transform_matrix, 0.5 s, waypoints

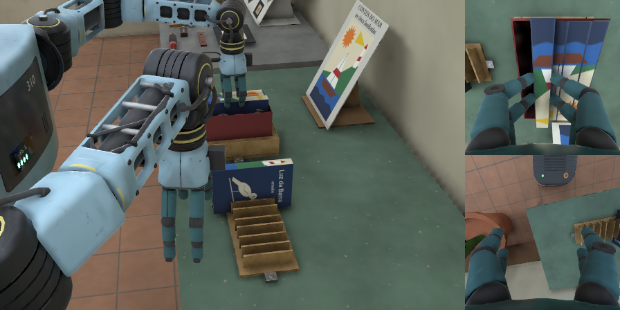R 392 -125 283, 0 0 -100, 0 100 0, 112, tips 19 -66 131, 19 66 131, -19 66 131, -19 -66 131. L 414 516 149, 1 -1 -100, -20 98 -2, 19, tips 19 17 129, 19 -18 130, -19 -18 130, -19 18 130. Base. Camera 496 -691 764, -6 84 -55, 100 6 -2
right matrix: -1.000 0.000 -0.002 0.392 0.000 1.000 0.000 -0.125 0.002 0.000 -1.000 0.283; gripper: 0.112; thumb: 0.019 -0.066 0.131; index: 0.019 0.066 0.131; middle: -0.019 0.066 0.131; ring: -0.019 -0.066 0.131
left matrix: -0.981 -0.195 0.007 0.414 -0.196 0.981 -0.014 0.516 -0.004 -0.015 -1.000 0.149; gripper: 0.019; thumb: 0.019 0.017 0.129; index: 0.019 -0.018 0.130; middle: -0.019 -0.018 0.130; ring: -0.019 0.018 0.130
base: 0.000 0.000 0.000

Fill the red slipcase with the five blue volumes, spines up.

right matrix: -1.000 0.000 -0.003 0.392 0.000 1.000 0.000 -0.125 0.003 0.000 -1.000 0.283
left matrix: -0.981 -0.195 0.009 0.415 -0.196 0.981 -0.013 0.516 -0.006 -0.015 -1.000 0.147; gripper: 0.020; thumb: 0.019 0.020 0.129; index: 0.019 -0.020 0.130; middle: -0.019 -0.020 0.130; ring: -0.019 0.020 0.130
